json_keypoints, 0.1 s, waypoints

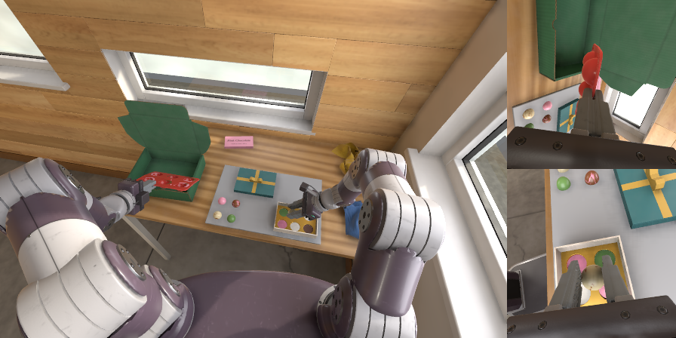R 436 -136 78, 10 64 -76, 99 -17 -1, 31. L 434 358 252, 81 -14 -57, 56 -10 82, 2. Base. Camera 17 3 898, 61 2 -80, 3 -100 0
{"right": {"points": [423.2, -213.0, 169.5, 410.6, -131.8, 78.4, 460.9, -140.4, 78.1]}, "left": {"points": [336.6, 374.3, 320.3, 440.1, 356.5, 261.0, 427.6, 358.6, 242.8]}, "base": [0.0, 0.0, 0.000]}

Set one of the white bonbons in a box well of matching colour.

{"right": {"points": [430.7, -276.6, 172.6, 418.4, -200.0, 77.9, 466.2, -208.2, 77.4]}, "left": {"points": [336.7, 374.2, 320.5, 439.7, 356.5, 260.6, 428.4, 358.3, 244.1]}, "base": [0.5, -0.2, 0.000]}
